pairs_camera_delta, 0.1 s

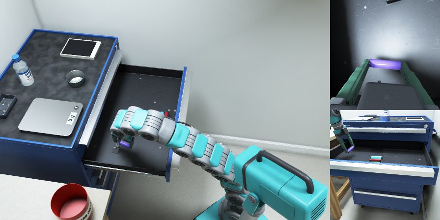R -184 144 1305, -13 40 91, 93 37 -4, 64. Camera 1926, 0 -63 -78

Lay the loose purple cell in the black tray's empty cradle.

position x=+13 y=-16 z=+13 rotation rx=-1.9 ry=+4.3 rz=+7.5 grip=-9
